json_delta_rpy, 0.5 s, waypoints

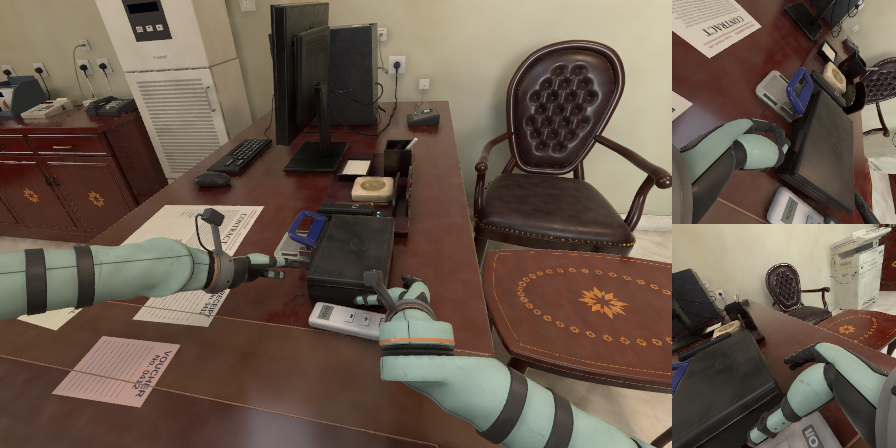R 667 66 36, 56 67 -49, 70 -70 -15, 81, tips 13 -10 103, 18 89 104, 3 90 105. L 660 216 65, 24 -94 -24, -68 -34 65, 0, tips 28 -66 80, 24 -92 102, 4 -34 54. Camera 272 24 436, 80 23 -55, 23 -97 -8

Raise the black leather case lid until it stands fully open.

{"right": {"position": {"x": 11.3, "y": 17.1, "z": -9.8}, "rotation": {"roll": 2.9, "pitch": -2.9, "yaw": -0.3}, "thumb": {"thumb_x": -0.1, "thumb_y": 0.1, "thumb_z": 0.0}, "index": {"index_x": 0.1, "index_y": -0.1, "index_z": 0.0}}, "left": {"position": {"x": 1.5, "y": -17.7, "z": -5.0}, "thumb": {"thumb_x": 0.1, "thumb_y": 0.1, "thumb_z": 0.8}, "middle": {"middle_x": 0.0, "middle_y": 0.0, "middle_z": -0.1}}}
